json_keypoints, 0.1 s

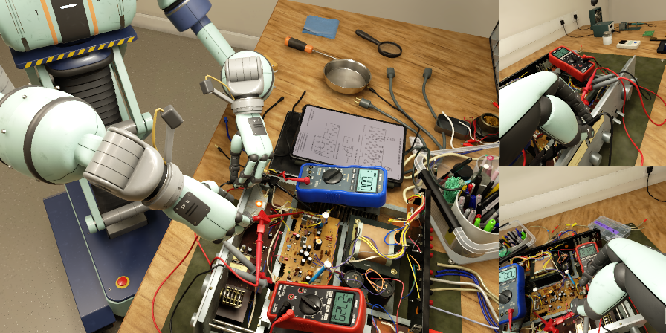R 714 93 313, -32 59 -74, 94 28 -19, 12, tips 15 28 124, 15 65 125, 6 43 74, -10 40 66. L 565 180 171, 12 -36 -92, -99 -9 -9, 4, tips 17 -36 124, 23 -54 126, 6 -55 125, -10 -43 56. Camera 1066 -112 879, -55 35 -75, 49 87 5
{"right": {"points": [753.0, 22.5, 402.4, 699.3, 88.4, 316.1, 729.1, 97.3, 310.2], "thumb": [15.1, 27.7, 124.1], "index": [15.1, 65.5, 125.4], "middle": [6.0, 43.2, 73.9], "ring": [-9.9, 40.5, 65.7]}, "left": {"points": [551.4, 224.3, 282.3, 553.3, 179.4, 170.4, 577.3, 181.6, 172.5], "thumb": [16.6, -35.7, 124.3], "index": [23.3, -54.4, 125.9], "middle": [6.0, -55.4, 125.3], "ring": [-10.0, -43.3, 55.7]}}

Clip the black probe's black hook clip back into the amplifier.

{"right": {"points": [752.9, 22.5, 402.4, 699.5, 88.5, 316.1, 728.7, 97.2, 310.3], "thumb": [15.2, 27.5, 124.1], "index": [15.2, 65.2, 125.4], "middle": [5.8, 42.9, 73.7], "ring": [-9.9, 40.5, 65.8]}, "left": {"points": [562.3, 215.2, 284.3, 559.2, 176.5, 170.3, 579.1, 178.5, 170.9], "thumb": [20.7, -61.9, 113.3], "index": [20.6, -40.0, 119.9], "middle": [5.3, -43.6, 119.3], "ring": [-10.0, -43.3, 55.8]}}
